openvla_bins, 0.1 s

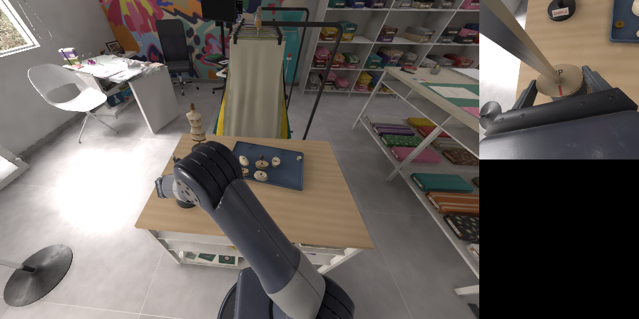R -267 94 795, -10 2 99, 99 -10 11, 90. Base. Head 6 45. Camera 1534, 0 -70 -71

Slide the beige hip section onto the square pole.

128 128 128 128 128 128 185 128 128 128 128 128
